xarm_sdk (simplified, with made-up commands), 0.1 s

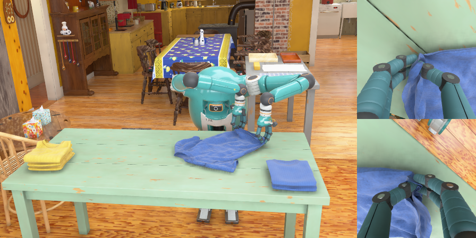R 305 136 816, 7 -6 -100, -64 77 -9, 0, tips 0 -6 143, 12 3 143, -12 7 145. L 459 270 814, 5 -6 -100, 64 -77 8, 0, tips 0 5 143, 12 -6 145, -12 -7 145. Base. Camera 2356 140 1661, -92 -16 -35, -15 99 -4
right.set_servo_cartesian([304.6, 136.3, 816.4, -174.8, 0.8, -140.2])
right.set_gripper_position(0)
right.move_thumb(0.0, -6.0, 143.0)
right.move_index(11.5, 2.8, 143.3)
right.move_middle(-11.5, 7.2, 145.4)
left.set_servo_cartesian([458.9, 270.4, 814.4, 175.6, 0.3, 39.6])
left.set_gripper_position(0)
left.move_thumb(0.0, 4.9, 143.1)
left.move_index(11.5, -6.4, 145.0)
left.move_middle(-11.5, -7.2, 144.9)
base.move(0.0, 0.0, 0.0)

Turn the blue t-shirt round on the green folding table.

right.set_servo_cartesian([303.3, 138.1, 818.3, -174.8, 0.9, -140.2])
right.move_thumb(0.0, -10.0, 143.5)
right.move_index(11.5, 9.9, 145.3)
right.move_middle(-11.5, 9.7, 145.4)
left.set_servo_cartesian([457.5, 272.4, 816.5, 175.6, 0.2, 39.6])
left.move_thumb(0.0, 9.4, 143.6)
left.move_index(11.5, -9.4, 145.0)
left.move_middle(-11.5, -9.2, 145.0)
